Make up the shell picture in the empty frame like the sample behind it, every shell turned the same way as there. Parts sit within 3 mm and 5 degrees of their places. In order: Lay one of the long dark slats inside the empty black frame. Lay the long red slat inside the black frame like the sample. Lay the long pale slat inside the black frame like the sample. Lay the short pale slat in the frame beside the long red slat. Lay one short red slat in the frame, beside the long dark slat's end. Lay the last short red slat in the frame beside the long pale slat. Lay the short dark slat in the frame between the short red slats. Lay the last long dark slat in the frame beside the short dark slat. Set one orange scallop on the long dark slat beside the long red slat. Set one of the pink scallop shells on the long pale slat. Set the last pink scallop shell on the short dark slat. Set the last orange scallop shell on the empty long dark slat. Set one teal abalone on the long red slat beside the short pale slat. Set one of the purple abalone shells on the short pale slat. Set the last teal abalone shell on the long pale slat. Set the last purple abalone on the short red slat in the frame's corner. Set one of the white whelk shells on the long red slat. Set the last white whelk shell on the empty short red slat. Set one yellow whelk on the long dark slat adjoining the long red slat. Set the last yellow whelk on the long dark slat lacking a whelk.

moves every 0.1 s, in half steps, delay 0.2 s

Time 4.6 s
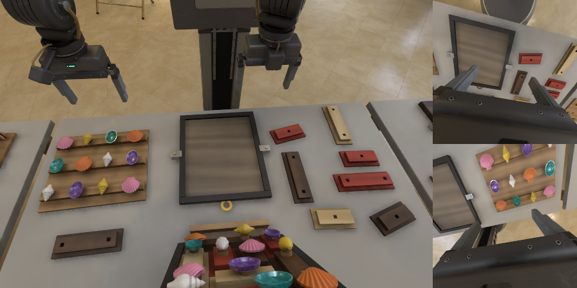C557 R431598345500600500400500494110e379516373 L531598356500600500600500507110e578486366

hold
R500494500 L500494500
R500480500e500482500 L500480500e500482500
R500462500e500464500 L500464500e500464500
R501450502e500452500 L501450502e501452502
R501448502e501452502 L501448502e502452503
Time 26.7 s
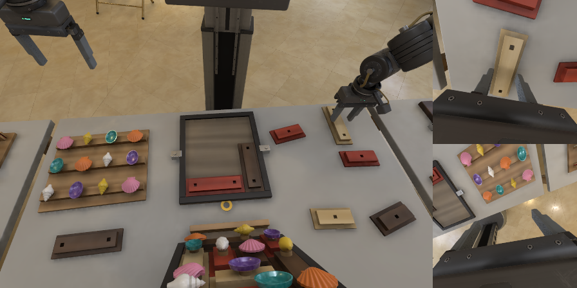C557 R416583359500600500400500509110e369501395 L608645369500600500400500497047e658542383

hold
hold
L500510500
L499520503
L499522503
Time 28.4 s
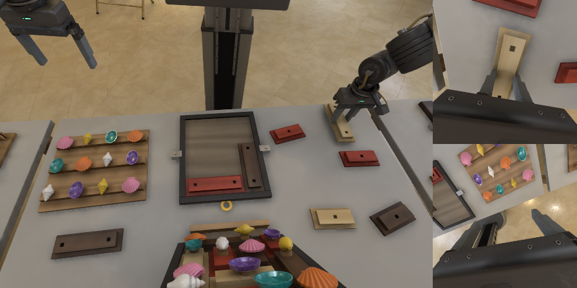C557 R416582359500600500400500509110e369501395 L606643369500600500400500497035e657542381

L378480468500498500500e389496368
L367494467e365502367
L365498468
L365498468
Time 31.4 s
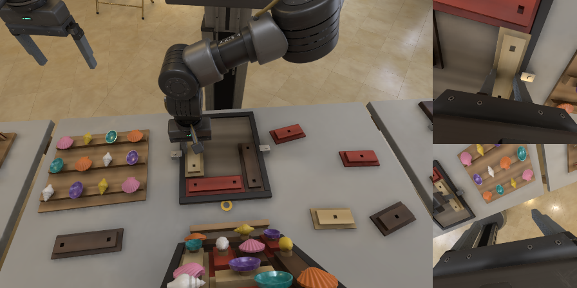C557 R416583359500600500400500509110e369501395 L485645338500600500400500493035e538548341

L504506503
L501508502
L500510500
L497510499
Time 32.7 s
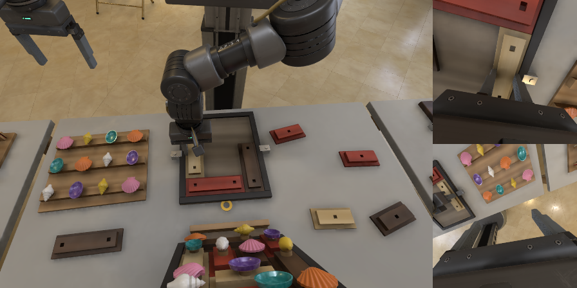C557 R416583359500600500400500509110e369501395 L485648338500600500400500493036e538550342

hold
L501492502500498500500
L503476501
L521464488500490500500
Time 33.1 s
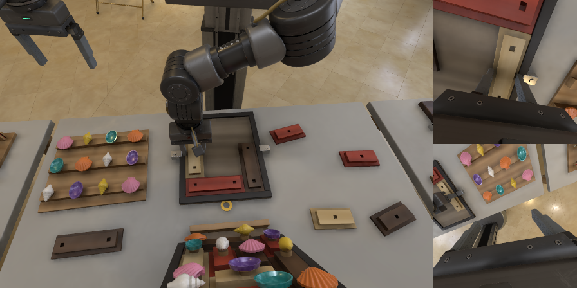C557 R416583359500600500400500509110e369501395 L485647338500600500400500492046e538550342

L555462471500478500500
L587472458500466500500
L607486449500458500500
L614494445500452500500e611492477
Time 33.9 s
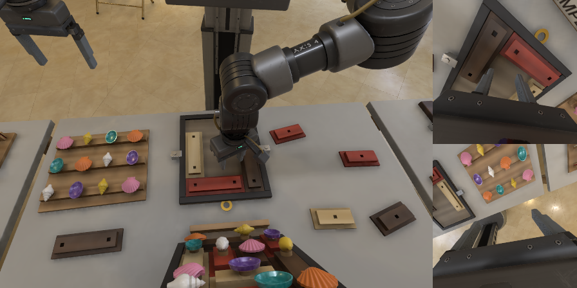C557 R416583359500600500400500509110e369501395 L519640322500600500417500444046e572545333

L614502445502442499500
L613500443500442500500
L613500443500444500500
L612500439500446500500
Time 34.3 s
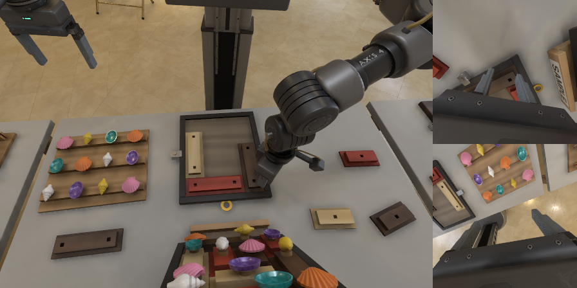C557 R416583359500600500400500509110e369501395 L540640312500600500443500418046e587545334

L611500437500448500500
L607500437499452498500e538496511
L604502437499456498500e525496507
L589508445500464500500
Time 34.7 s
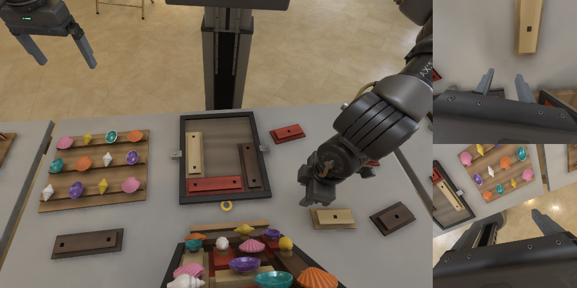C557 R416583359500600500400500509110e369501395 L566640298500600500483500402046e603545338

L569514459500476500500
L543518474499488498500
L516518488
L503514496
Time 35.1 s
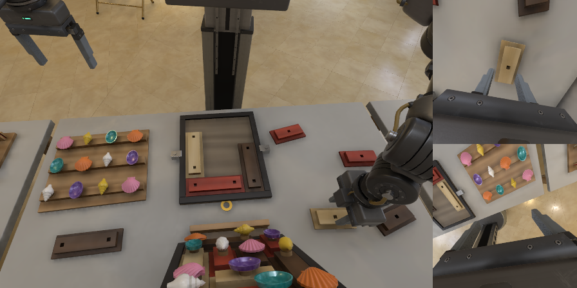C557 R416583359500600500400500509110e369501395 L581642289500600501502501400046e604547338

L498510501
L498506501
L500504500
L500502500
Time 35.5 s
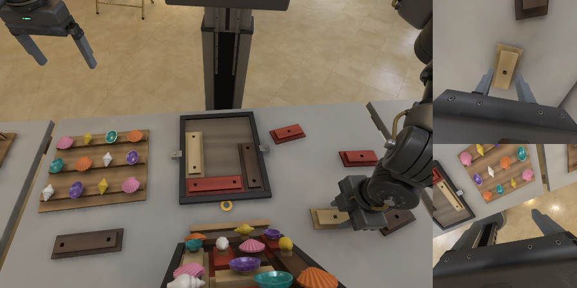C557 R416583359500600500400500509110e369501395 L581645288500600500502500400046e603549338

L500502500500498500500
hold
hold
hold
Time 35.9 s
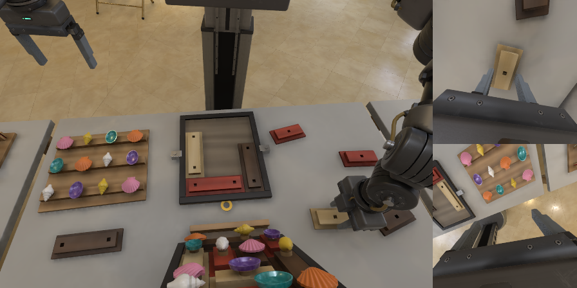C557 R416583359500600500400500509110e369501395 L581645288500600500502500400046e603549338

L498510501
L498520501
L500522500
L502516499
L500510500
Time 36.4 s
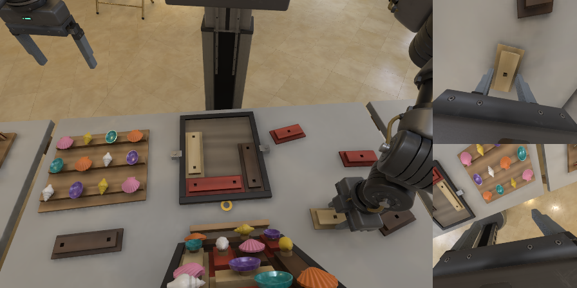C557 R416583359500600500400500509110e369501395 L581648288500600500502500400046e602551338

L501504502500500500484
hold
hold
L500500500
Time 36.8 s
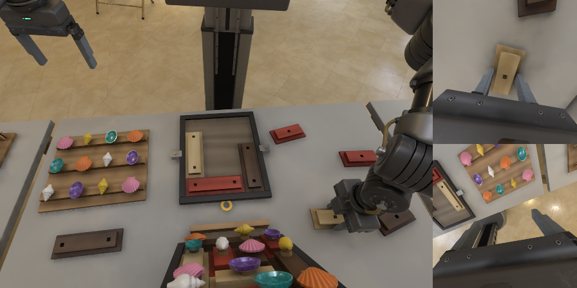C557 R416583359500600500400500509110e369501395 L581650288500600500502500400041e601552338

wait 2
L500498500
L500482500
L496462505
L476444523500498500500
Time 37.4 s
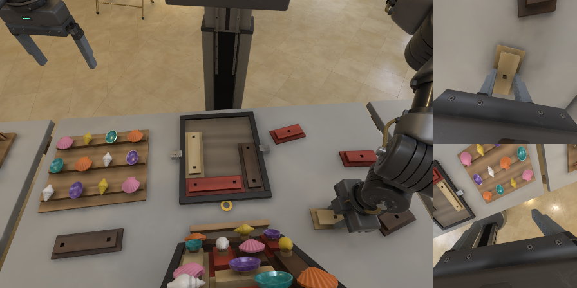C557 R416583359500600500400500509110e369501395 L581650288500600500502500400035e601552338

L449438545
L424456568500498500500
L406480583e499492498
L394496585501498502500e476488490
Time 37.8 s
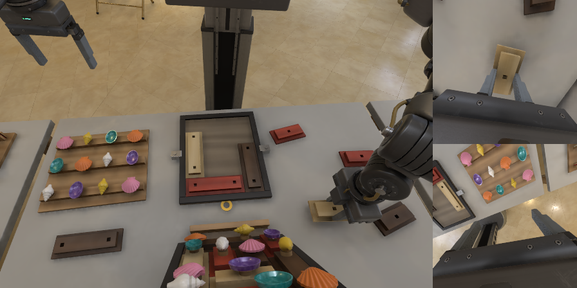C557 R416583359500600500400500509110e369501395 L574638294500600499503499400035e607545339

L387498577e452492484
L380500568503498501500e429500480
L374500557e404494476
L371500548500496500500e392494480
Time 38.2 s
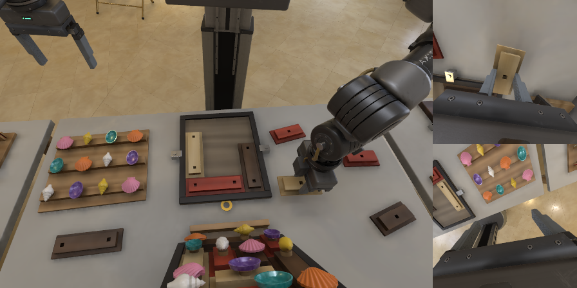C557 R416583359500600500400500509110e369501395 L552637311500600500505500400035e599544336

L370500541e387504488
L373504539e387512495
L381510537501498502500e391516502
L407516527
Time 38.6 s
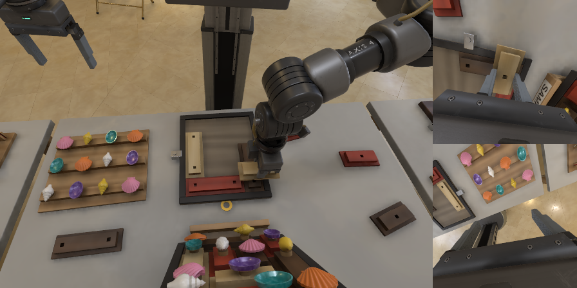C557 R416583359500600500400500509110e369501395 L525638320500600500507500400035e575545333

L437526519
L469526510
L490518503
L500512500
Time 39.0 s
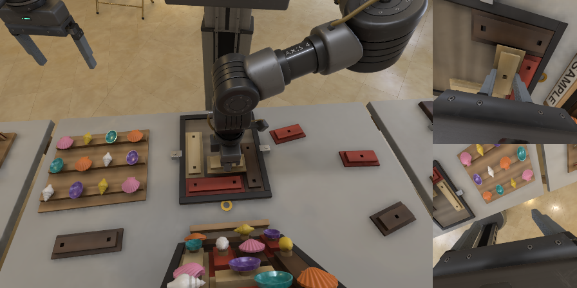C557 R415583359500600500400500509110e369501395 L508641325500600500508500400035e563548335

L502510499
hold
L500502500
hold
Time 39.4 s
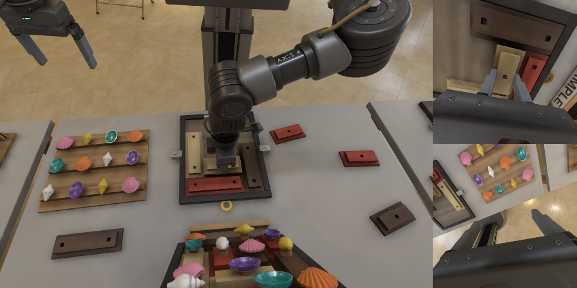C557 R416583359500600500400500509110e369501395 L507644326500600500508500400035e561550335

hold
hold
L501502502
L501504502
L501506502
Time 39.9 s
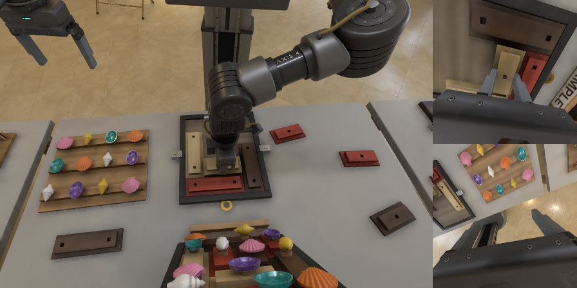C557 R416583359500600500400500509110e369501395 L507645326500600500508500400035e561551335

L501508502
L500510500
L499510498
L501508497
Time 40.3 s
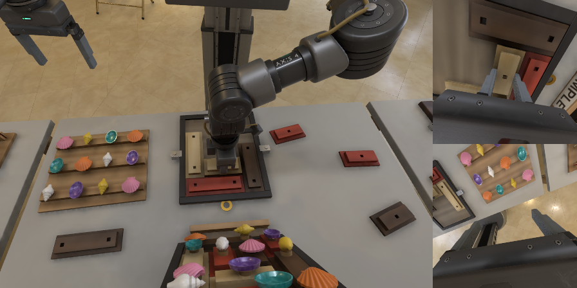C557 R416583359500600500400500509110e369501395 L507646326500600500508500400035e561552335

L502506499
hold
hold
L500502500500500500512
